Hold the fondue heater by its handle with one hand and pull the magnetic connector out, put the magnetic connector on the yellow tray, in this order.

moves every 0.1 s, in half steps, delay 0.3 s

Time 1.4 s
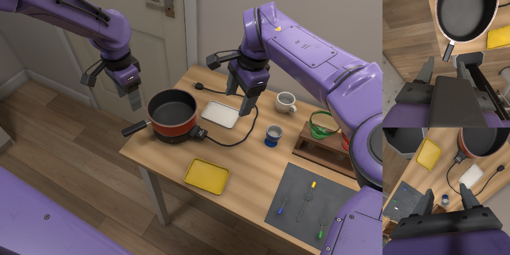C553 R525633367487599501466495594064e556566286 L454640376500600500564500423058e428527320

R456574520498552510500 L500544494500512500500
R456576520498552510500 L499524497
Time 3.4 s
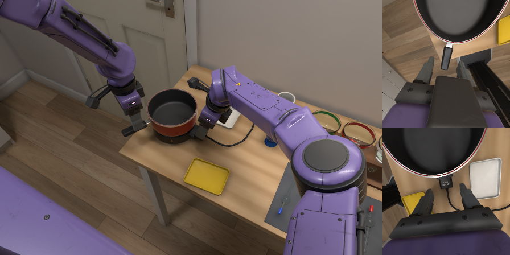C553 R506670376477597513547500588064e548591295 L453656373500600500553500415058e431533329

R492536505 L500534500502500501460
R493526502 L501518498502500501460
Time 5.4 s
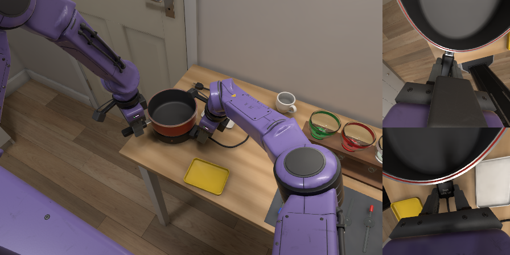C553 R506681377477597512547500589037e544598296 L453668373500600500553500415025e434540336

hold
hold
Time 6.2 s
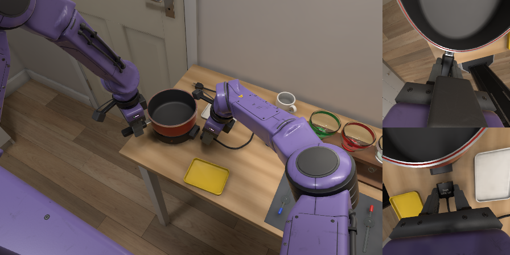C553 R509680375477597511546500589037e547596295 L453668373500600500553500415025e434540336

R495480428500464500500
R493484410499456502500
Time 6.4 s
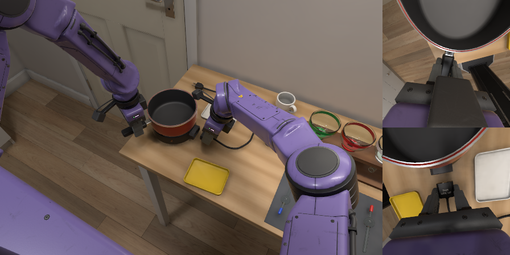C553 R509680375477597511546500589037e548596295 L453668373500600500553500415025e434540336

R493492399497452501500
R492502395497450501500
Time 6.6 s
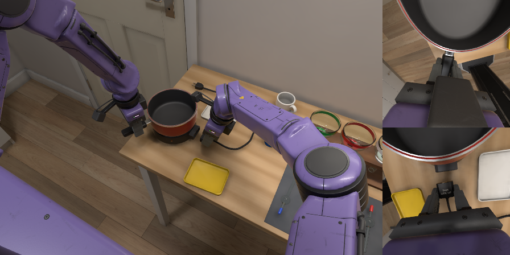C553 R509679371477597511541499591037e551594294 L453668373500600500553500415025e434540336

R493512397498450499500
R493518410498456499500
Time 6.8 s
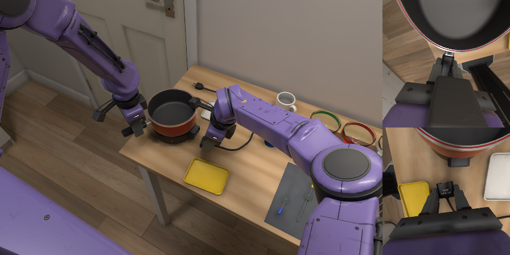C553 R508677365476597509530499595037e556591291 L453668373500600500553500415025e434540336

R495520428500464500500
R495516451499476502500
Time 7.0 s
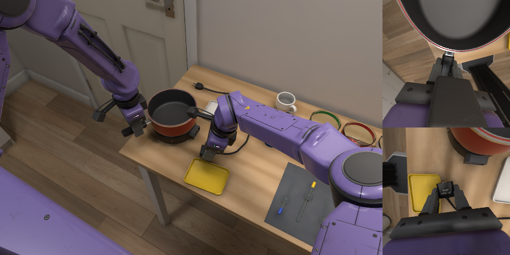C553 R508677359475597506520499598037e560589288 L453668373500600500553500415025e434540336

R497510473499486502500
hold
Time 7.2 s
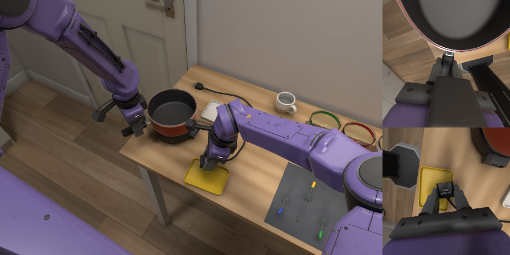C553 R507678349474597502504499600037e564588286 L453668373500600500553500415025e434540336

hold
hold
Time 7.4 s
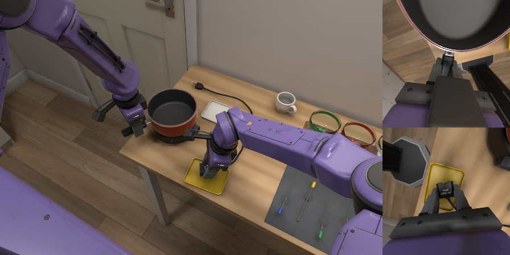C553 R507680344474597500496499600037e565588284 L453668373500600500553500415025e434540336

R501502498
R500510500
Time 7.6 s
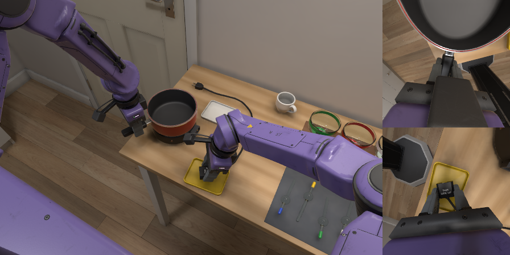C553 R507680343474596499493499600037e566588284 L453668373500600500553500415025e434540336

R500518500
R500520500
R500516500
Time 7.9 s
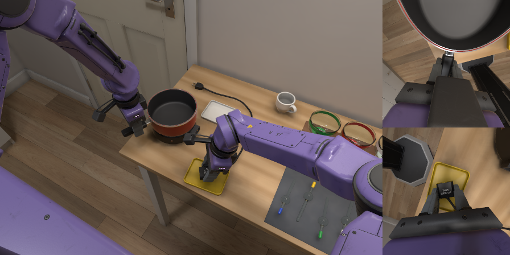C553 R507681343474596499493500600037e566589284 L453668373500600500553500415025e434540336

R500510500
R500506500500500500511 L500500500501500498519
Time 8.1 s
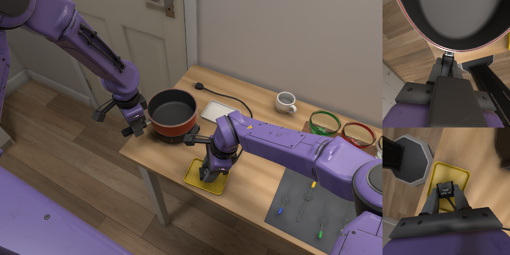C553 R507682343474596498493500600037e566589284 L453668373500600500553500415025e434540336

R500502500
hold
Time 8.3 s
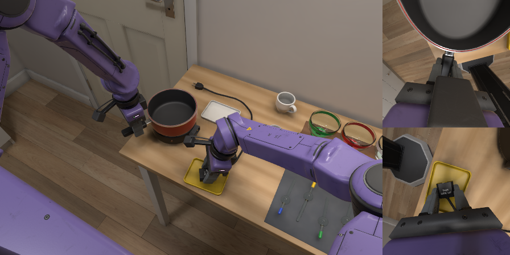C553 R507683343474596498493500600037e565590284 L453668373500600500553500415025e434540336

L500500500
R500496500 L500496500500500500516
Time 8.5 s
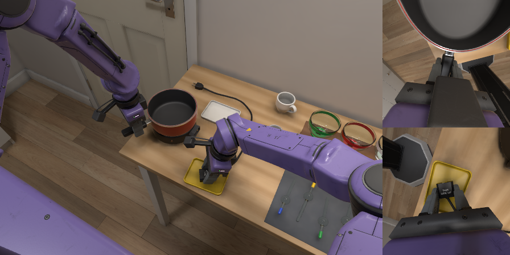C553 R507684343474596499493500600045e565591284 L453668373500600500553500415039e434540336

R500478500 L500480500
R500454500 L500460500500500500534
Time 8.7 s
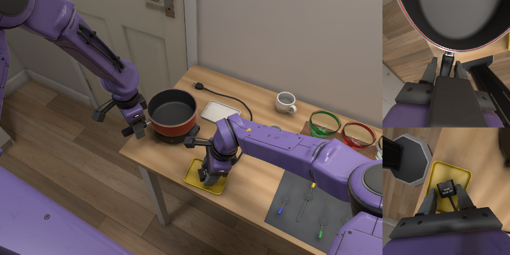C553 R507684343474596498493500600048e565591285 L453668373501600500553500415044e434540336

R500424500 L500432500
R501400498500500500540e509438486 L499410497
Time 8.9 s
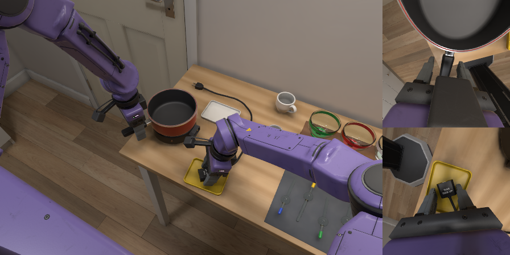C553 R507684343474596498493500600048e565591285 L453668373501600500553500415060e434540336

R499386497500500500540 L499398497
R498384499500500500532 L499400497
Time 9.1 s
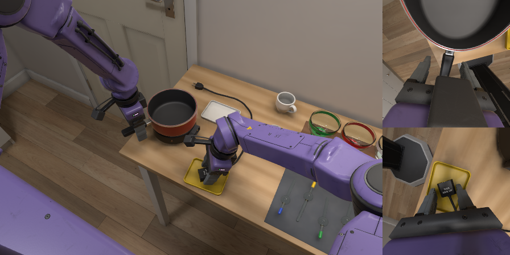C553 R507681343474596498493500600048e566589284 L454665373501600500553500415090e433538335

R498398499 L498416499499500502500
R500420500 L500434500e488474457
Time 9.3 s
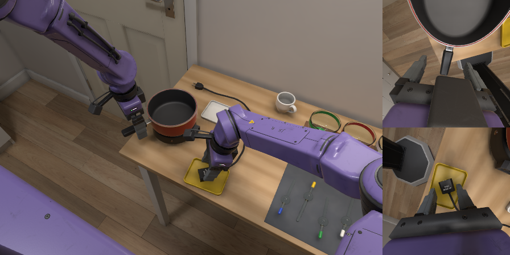C553 R507674343474596499493499600062e567585283 L454659373501600500553500415094e431535331

R500450500 L500460500
hold
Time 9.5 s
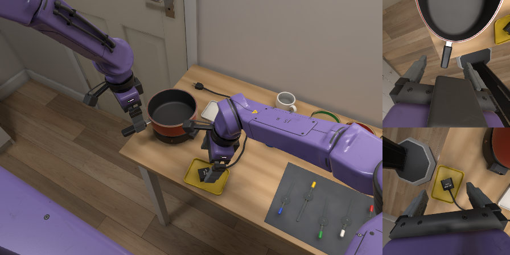C553 R507665343474596499493499600094e568579281 L453650373501600501553500415094e428530326

hold
R500498500
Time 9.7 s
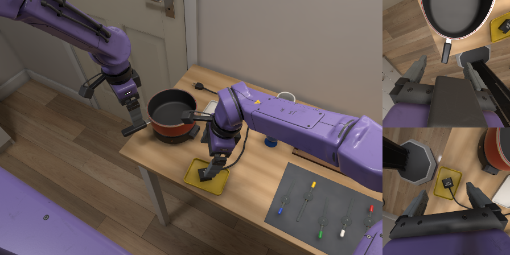C553 R507657343474596499493499600094e568575280 L453644373501600501553500415094e426528322

hold
L500500500
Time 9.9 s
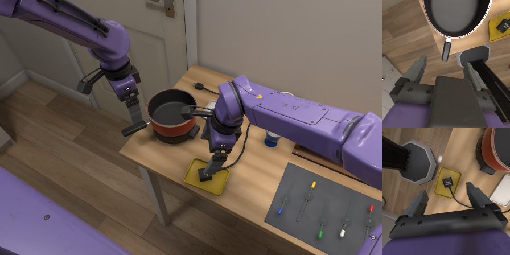C553 R507654343474596499493499600094e568574279 L453642373500600500553500415094e426527321

hold
hold
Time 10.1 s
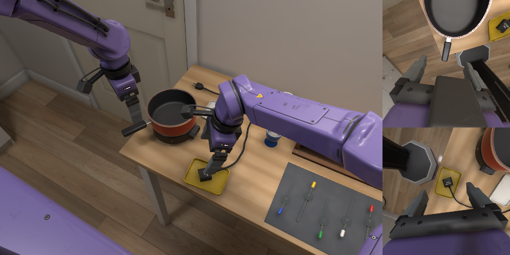C553 R507654343474596499493499600094e568574279 L453642373500600500553500415094e426527320

hold
hold
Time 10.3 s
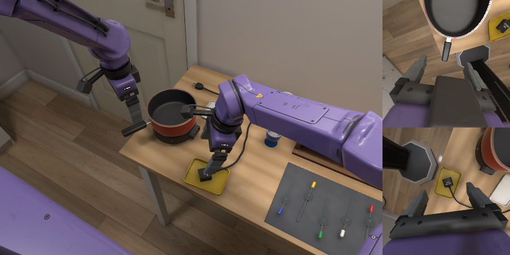C553 R507654343474596499493499600094e568574279 L453642373500600500553500415094e426527320

hold
hold
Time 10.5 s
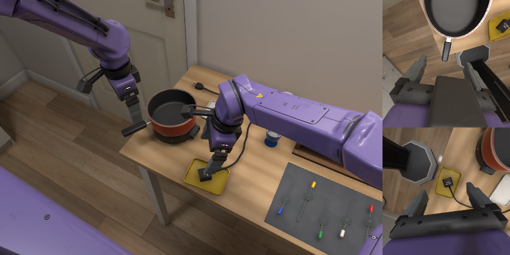C553 R507654343474596499493499600094e568574279 L453642373500600500553500415094e426527321

hold
hold
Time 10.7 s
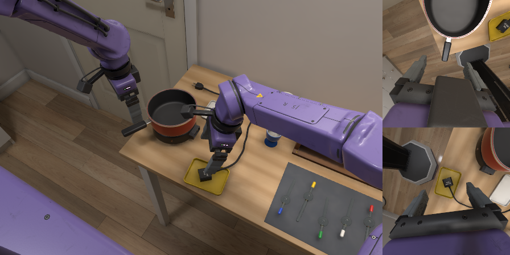C553 R507654343474596499493499600094e568574279 L453642373500600500553500415094e426527321

done
